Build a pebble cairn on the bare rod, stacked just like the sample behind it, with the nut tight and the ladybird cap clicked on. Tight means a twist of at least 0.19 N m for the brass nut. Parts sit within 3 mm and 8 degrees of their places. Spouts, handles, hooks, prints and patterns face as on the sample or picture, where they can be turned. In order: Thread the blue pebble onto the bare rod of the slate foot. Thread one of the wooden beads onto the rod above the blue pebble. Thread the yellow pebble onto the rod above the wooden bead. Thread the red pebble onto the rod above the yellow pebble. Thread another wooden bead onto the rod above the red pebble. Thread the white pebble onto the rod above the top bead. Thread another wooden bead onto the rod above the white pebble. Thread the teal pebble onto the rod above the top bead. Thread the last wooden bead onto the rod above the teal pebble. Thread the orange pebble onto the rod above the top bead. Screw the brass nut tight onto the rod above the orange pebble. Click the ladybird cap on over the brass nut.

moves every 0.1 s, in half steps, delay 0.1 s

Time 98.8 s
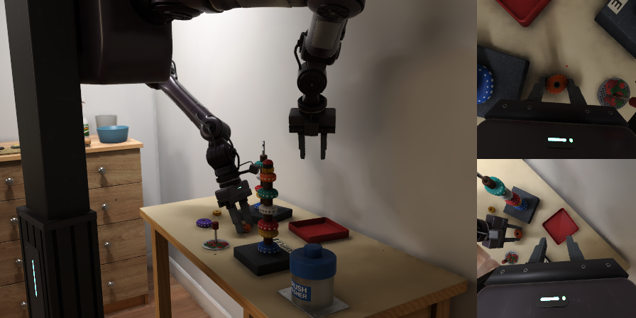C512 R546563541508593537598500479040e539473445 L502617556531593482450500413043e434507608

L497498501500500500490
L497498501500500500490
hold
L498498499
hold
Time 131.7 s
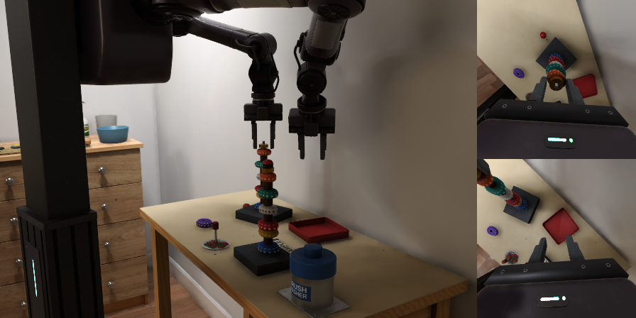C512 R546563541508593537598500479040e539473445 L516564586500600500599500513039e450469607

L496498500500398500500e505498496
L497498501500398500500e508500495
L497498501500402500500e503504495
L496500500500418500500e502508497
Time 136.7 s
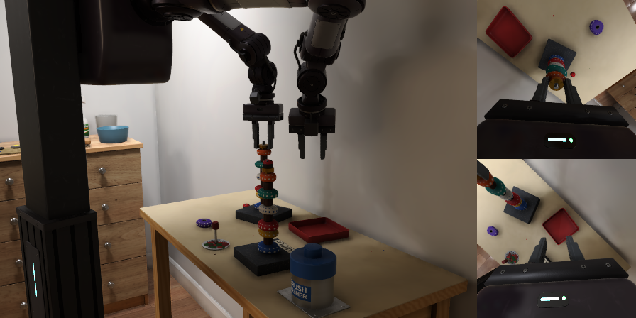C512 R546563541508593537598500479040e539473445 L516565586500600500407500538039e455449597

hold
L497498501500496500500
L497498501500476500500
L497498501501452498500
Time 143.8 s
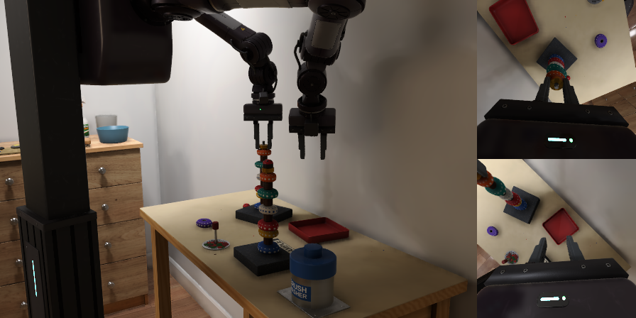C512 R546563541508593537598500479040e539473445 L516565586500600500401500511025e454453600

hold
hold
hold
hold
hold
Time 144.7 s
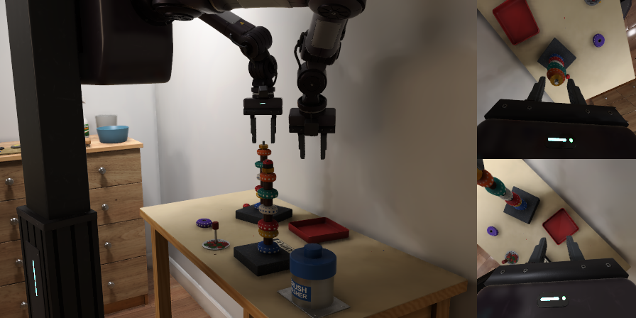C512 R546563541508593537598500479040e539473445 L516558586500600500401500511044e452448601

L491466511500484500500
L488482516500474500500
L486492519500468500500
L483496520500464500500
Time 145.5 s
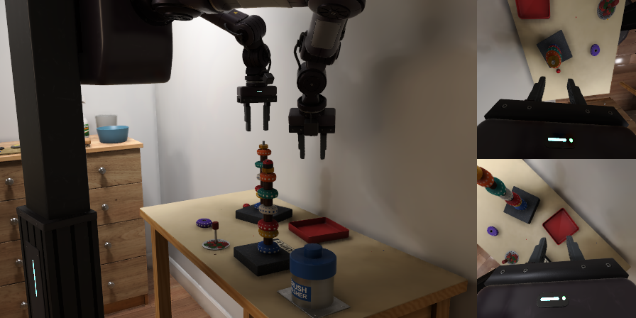C512 R546563541508593537598500479040e539473445 L510553594500600500408500462044e445447608

L483524520500464500500
L484534523500464500500
L484546523500464500500
L484554523500464500500
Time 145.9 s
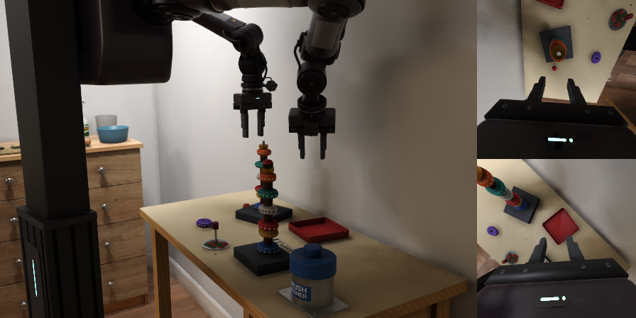C512 R546563541508593537598500479040e539473445 L508560599500600500420500440044e443454612

L482564522500462500500
L483574520500464500500
L483582520501464498500
L485590521501464498500
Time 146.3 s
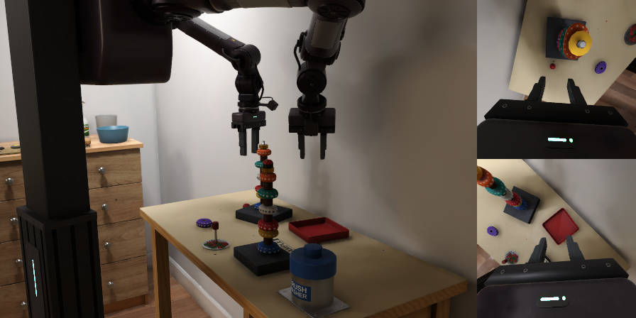C512 R546563541508593537598500479040e539473445 L505577603500600500440500420044e443466614

L484594523500464500500
L483594520500464500500
L487592518501466498500
L494588513499472497500
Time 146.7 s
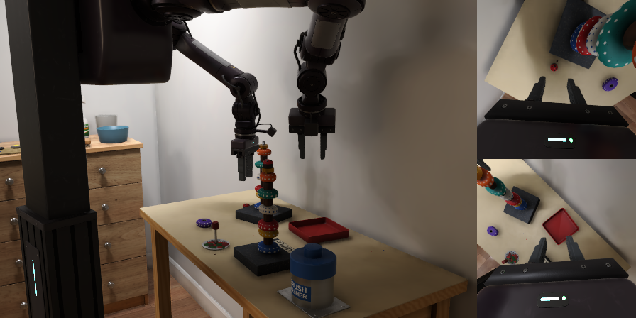C512 R546563541508593537598500479040e539473445 L502598608499600500464500407044e444482612

L500568507501484498500
L502544501501494498500
L502520497
hold
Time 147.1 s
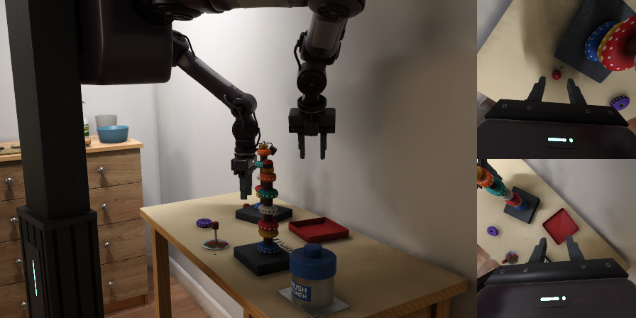C512 R546563541508593537598500479040e539473445 L503609609500600500471500404044e445491608

hold
hold
L499510502
L499522502
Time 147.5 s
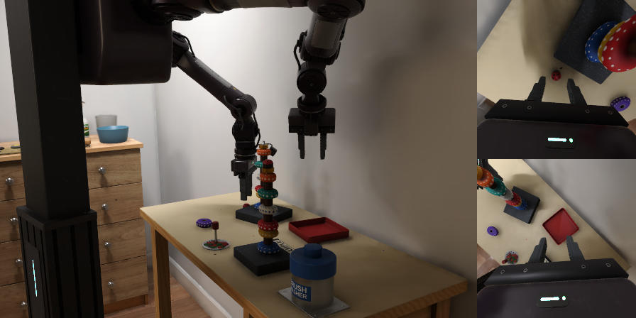C512 R546563541508593537598500479040e539473445 L503610609500600500471500404044e445491607

L496528500e506536478
L496528500500500500500e506536475
L496526500e507530474
L497518501
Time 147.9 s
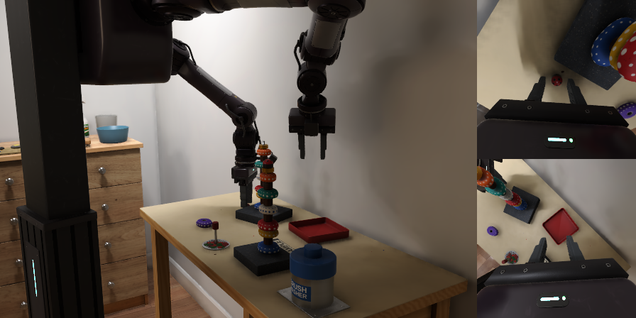C512 R546563541508593537598500479040e539473445 L503617609500600500471500404044e446498603

L497508501
hold
L496498500
L496498500500500500460
L496498500500500500460
L496498500500500500460
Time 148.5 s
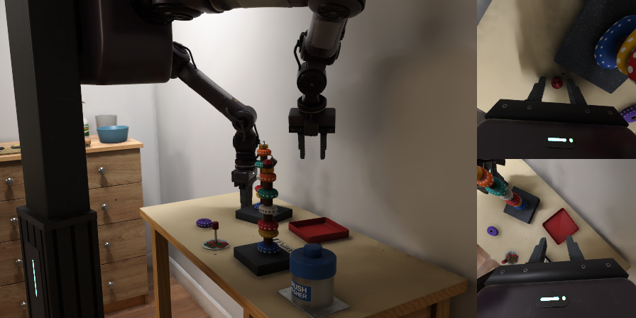C512 R546563541508593537598500479040e539473445 L503618609500600500471500404044e446499602

hold
L496498500500500500462
hold
hold
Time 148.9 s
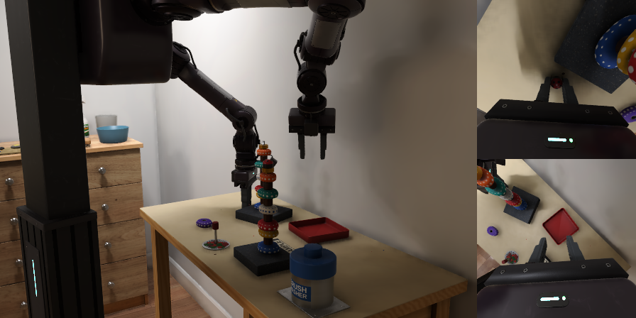C512 R546563541508593537598500479040e539473445 L503618609500600500471500404022e446499602

hold
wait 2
L497480501
L497460501
L497434501
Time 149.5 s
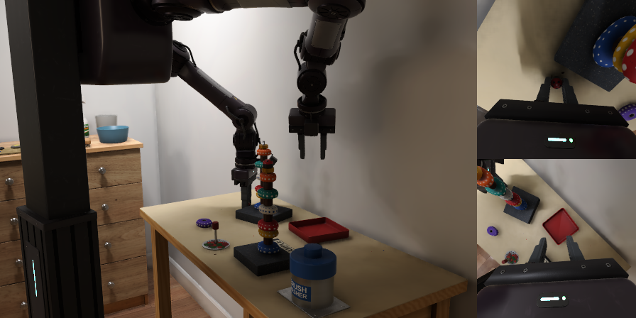C512 R546563541508593537598500479040e539473445 L503614609500600500471500404022e446495605

L496416500
L496402500
L496398500
L498396499
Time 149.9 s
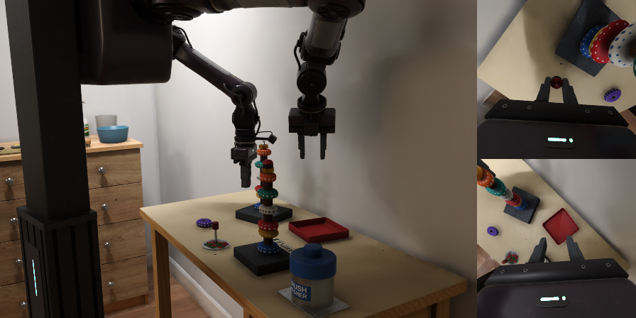C512 R546563541508593537598500479040e539473445 L503594609500600500471500404022e441481615

L498398496
L498398496
L501400494
L506408487
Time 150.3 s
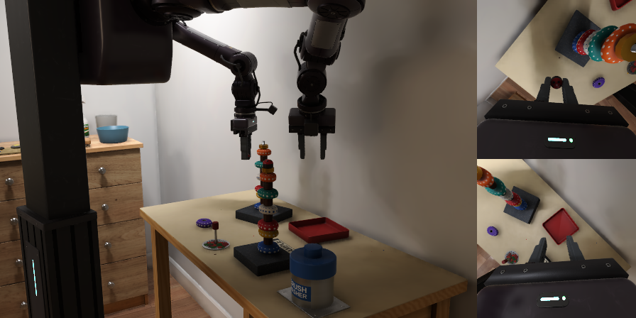C512 R546563541508593537598500479040e539473445 L503571608500600500471500404022e437468619

L508418479
L509440477
L510460476
L512468472
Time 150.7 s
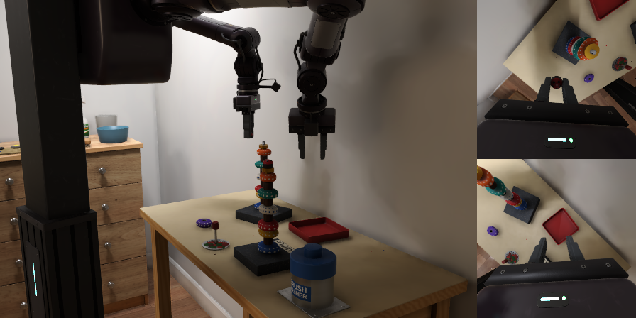C512 R546563541508593537598500479040e539473445 L506558604500600500471500404022e438461618

L514466469
L514474469
L513484471500498500500
L514492469500496500500e524486477
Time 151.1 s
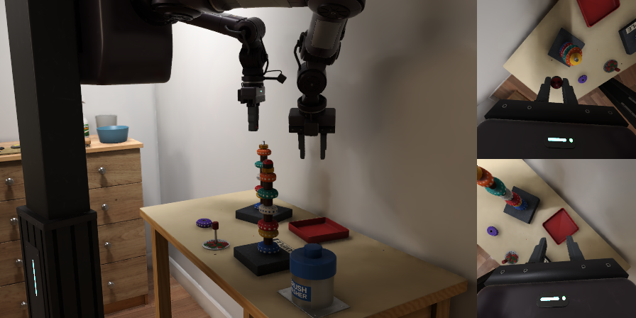C512 R546563541508593537598500479040e539473445 L510552597500600500472500404022e442459615

L514496469e527480472
L519504462500498500500e531496469
L521512459500496500500e533512469
L515520467
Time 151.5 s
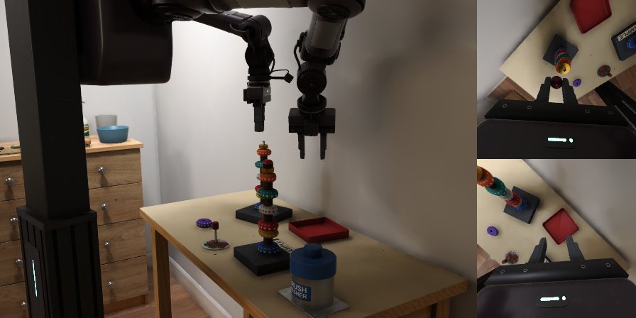C512 R546563541508593537598500479040e539473445 L514553589499600500474500403022e448458609

L510522480
L501516491
hold
hold
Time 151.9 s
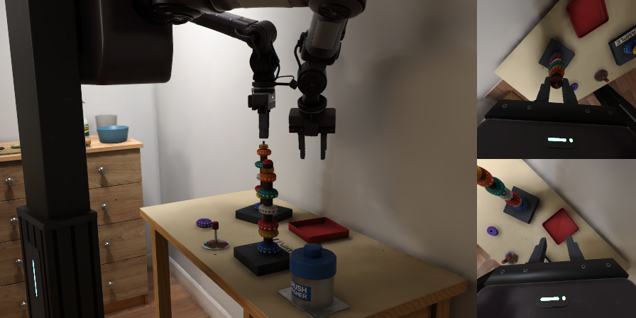C512 R546563541508593537598500479040e539473445 L516557586499600500475500403022e450460607

hold
L497504498501496498500
L497512498501494498500
L496516500
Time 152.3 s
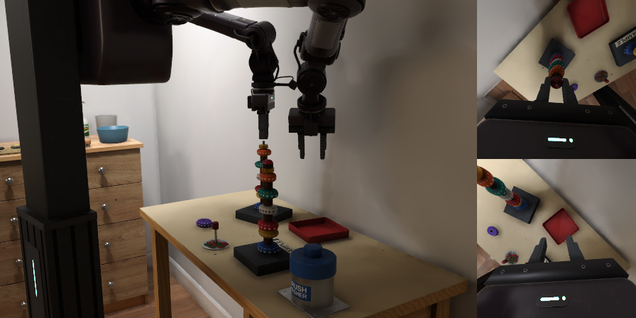C512 R546563541508593537598500479040e539473445 L516558586500600500477500403022e450461607

L496514500
hold
L497500501
hold
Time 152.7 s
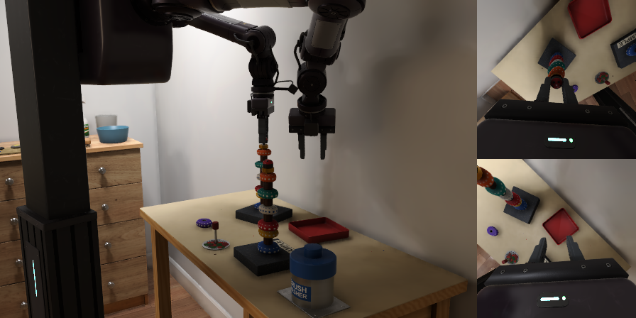C512 R546563541508593537598500479040e539473445 L516560586500600500477500403022e450462607

hold
L496504500
L496512500
L498514499
L498518499
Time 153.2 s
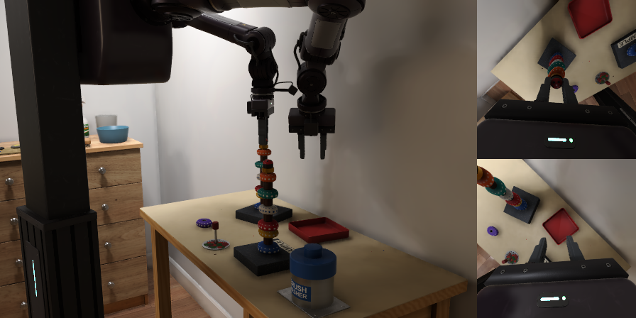C512 R545563541508593537598500479040e539473445 L516561586500600500477500403022e451462607

L497524501
L497530501
hold
hold
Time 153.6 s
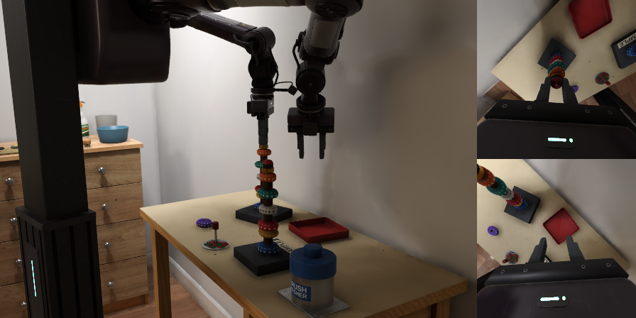C512 R545563540508593537598500479040e539473445 L516561586500600500477500403022e451463606

L497524501
L497518501
L497510501
L497504501
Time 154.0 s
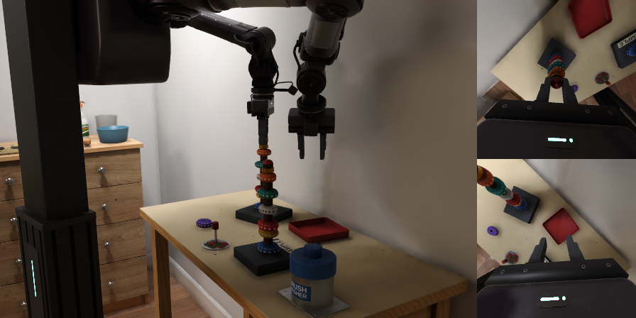C512 R546563541508593537598500479040e539473445 L516561586500600500477500403022e451463606

L498496499
L498492499
L498490499
hold
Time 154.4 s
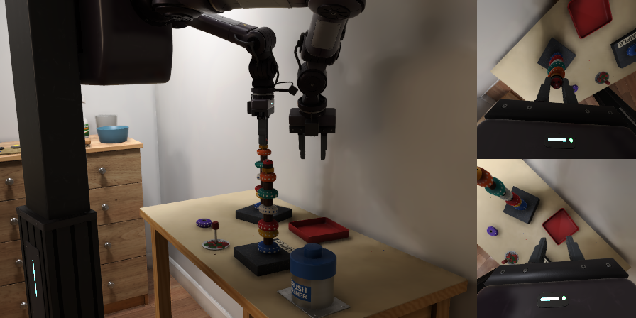C512 R546563541508593537598500479040e539473445 L516561586500600500477500403022e450462607

hold
L498494499
L498496499500500500516
L498498499
hold
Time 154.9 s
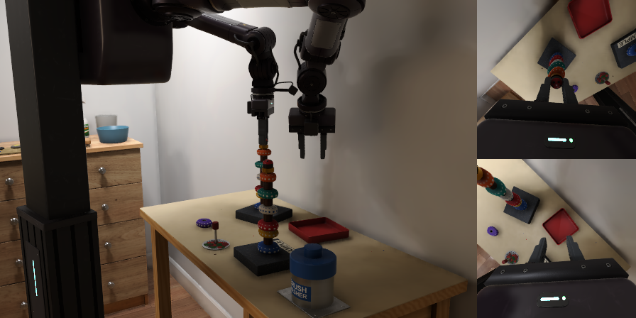C512 R546563541508593537598500479040e539473445 L516561586500600500477500403022e451463607

hold
hold
hold
L494500501
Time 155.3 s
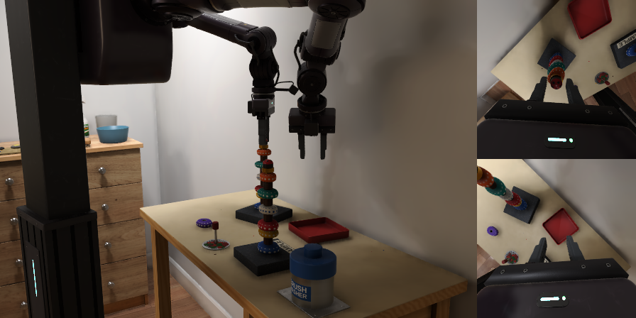C512 R546563541508593537598500479040e539473445 L516561586500600500477500403038e451462606

hold
hold
hold
L496482500500500500522
L496466500
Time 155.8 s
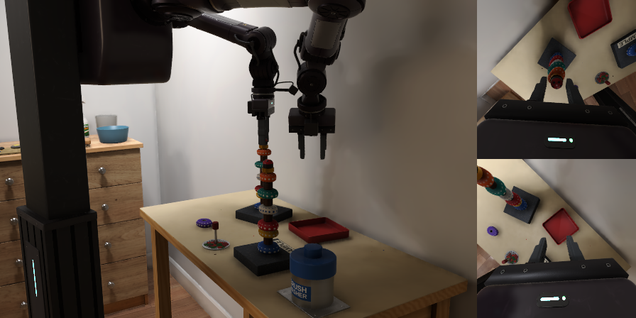C512 R546563541508593537598500479040e539473445 L516561586500600500477500403038e450462607

L490452501
L481450500
L460464501
L435482502
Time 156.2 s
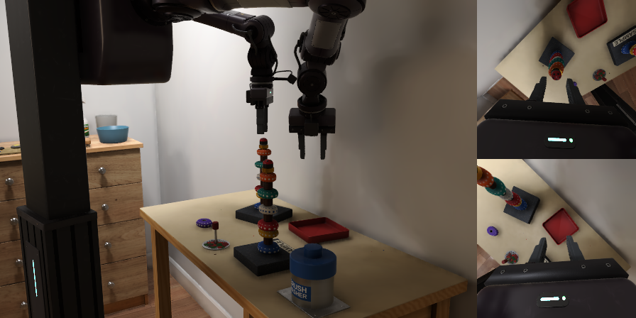C512 R546563541508593537598500479040e539473445 L514551586500600500477500403054e446456610

L418492504e450478540
L406498503e444470538
L406500501e442480537
L414500499e444490534
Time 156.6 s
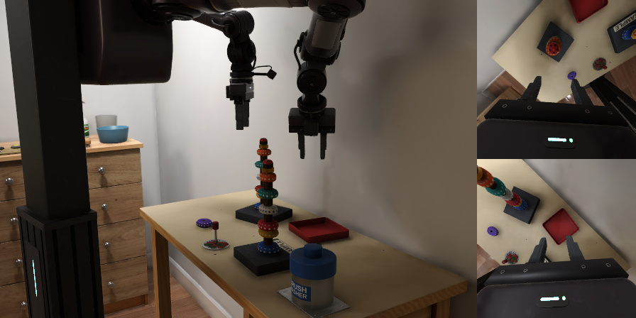C512 R546563541508593537598500479040e539473445 L495550587500600500477500403060e433451620

L436500501
L460500501
L481498500500500500500
L493498500
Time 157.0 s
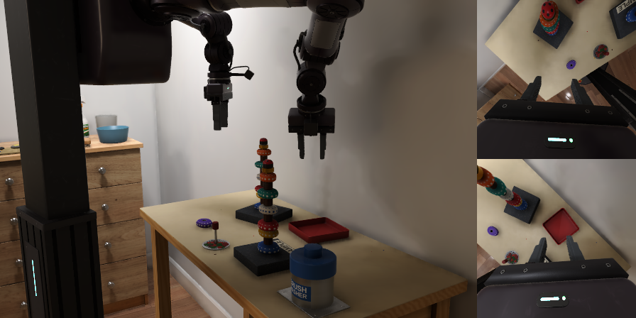C512 R546563541508593537598500479040e539473445 L484550587500600500477500403060e426451623

hold
hold
hold
hold
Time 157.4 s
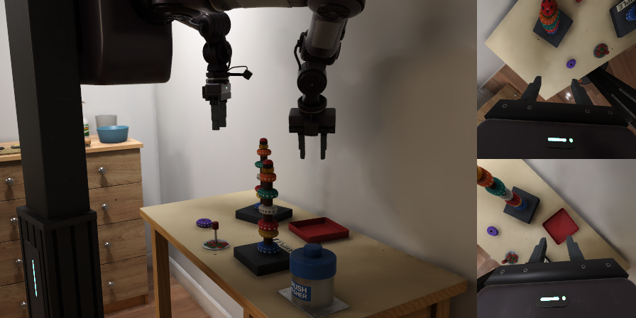C512 R546563541508593537598500479040e539473445 L483550587500600500477500403060e426451623

hold
hold
hold
hold
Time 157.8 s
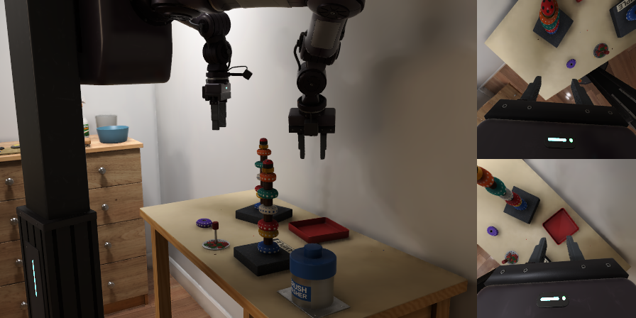C512 R546563541508593537598500479040e539473445 L483550587500600500477500403060e426451623

hold
hold
hold
hold
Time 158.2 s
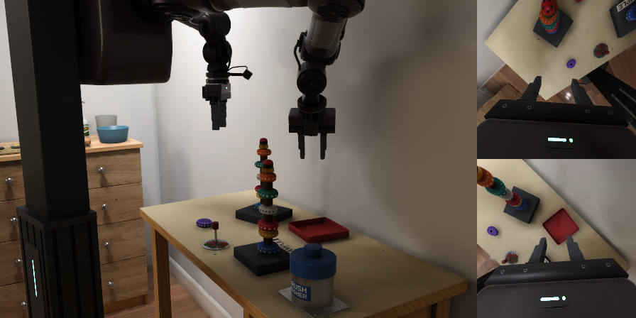C512 R546563541508593537598500479040e539473445 L483550587500600500477500403060e426451623

done
